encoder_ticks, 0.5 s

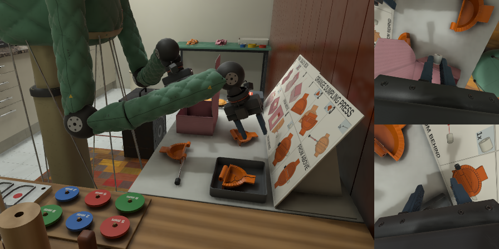R joints -1 12 7 113 12 -87 109, 663 -392 94, 43 -3 -90, 84 -35 41, 58. L joints 14 5 -65 117 1 -94 146, 450 -233 144, 36 -27 -89, -90 14 -41, 15. Torso joints 904. Camera 434 -1220 472, 1 92 -39, 100 -1 0
2033,2185,2127,3330,2185,1061,3286,58,2206,2106,1312,3377,2064,973,3706,15,904

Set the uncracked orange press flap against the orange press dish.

2122,2321,1954,3268,2411,1002,2897,58,2206,2107,1312,3378,2064,973,3706,14,904
